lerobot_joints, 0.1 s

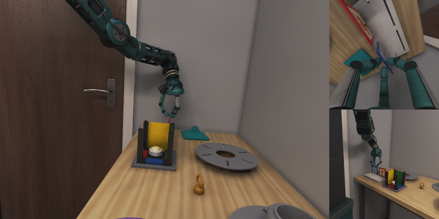R joints -25 43 41 -34 -91 -73, 567 168 101, 3 9 -100, -19 98 9, 16, tips 0 -16 152, 14 8 152, -14 8 152. Torso joints 841. Base. Camera 302 -603 275, 29 94 -19, 96 -28 7
{"j1.pos": -24.7, "j2.pos": 42.9, "j3.pos": 41.0, "j4.pos": -34.5, "j5.pos": -90.9, "j6.pos": -73.5, "grip.pos": 11, "thumb_x.pos": 0.0, "thumb_y.pos": -16.3, "thumb_z.pos": 152.2, "index_x.pos": 14.2, "index_y.pos": 8.2, "index_z.pos": 152.4, "middle_x.pos": -14.0, "middle_y.pos": 8.1, "middle_z.pos": 152.3, "t1.pos": 841.0, "forward.pos": 0.0, "left.pos": 0.0, "turn_left.pos": 0.0}

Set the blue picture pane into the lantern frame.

{"j1.pos": -24.8, "j2.pos": 43.3, "j3.pos": 39.0, "j4.pos": -34.5, "j5.pos": -89.5, "j6.pos": -72.4, "grip.pos": 6, "thumb_x.pos": 0.0, "thumb_y.pos": -12.4, "thumb_z.pos": 152.2, "index_x.pos": 10.2, "index_y.pos": 6.2, "index_z.pos": 152.4, "middle_x.pos": -10.1, "middle_y.pos": 6.1, "middle_z.pos": 152.3, "t1.pos": 841.0, "forward.pos": -0.1, "left.pos": 0.0, "turn_left.pos": 0.0}
